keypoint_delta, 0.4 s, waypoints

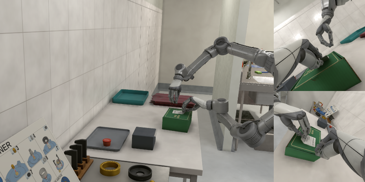R 277 499 1839, 0 99 -11, -51 -9 -86, 0, tips 18 45 134, 26 55 136, 6 54 135, -11 56 132. L 325 525 1745, -67 69 26, 65 72 -25, 0, tips 17 -43 133, 25 -56 135, 7 -54 135, -11 -48 130. Base. Camera 626, 1 23 97, 100 -4 0

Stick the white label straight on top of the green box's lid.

R484511434500500500500500500t500502498i499497499m500500500r500501500 L500500500500500500500500500t496485494i499507498m499509496r500500500 B500500500
